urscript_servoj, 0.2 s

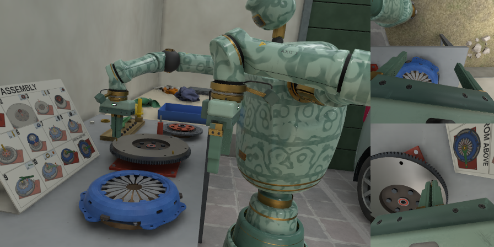R joints 102 18 -103 71 125 -95 18, 584 -105 99, 0 0 -100, 89 -46 0, 4. L joints 118 81 -100 126 137 -117 53, 379 363 189, 0 0 -100, 51 86 0, 110. Torso joints 286. Base. Camera 589 902 386, -23 -95 -23, -97 22 9
servoj([1.7865, 0.3122, -1.7970, 1.2317, 2.1879, -1.6608, 0.3096]) # right
rq_move(247) # right
servoj([2.0601, 1.4088, -1.7417, 2.1949, 2.3831, -2.0434, 0.9324]) # left
rq_move(0) # left
set_torso([0.286])
set_base([0.000, 0.000, 0.0000])

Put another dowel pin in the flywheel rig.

servoj([1.7715, 0.3126, -1.7982, 1.2310, 2.1701, -1.6470, 0.3050]) # right
rq_move(255) # right
set_base([0.000, 0.000, -0.0001])
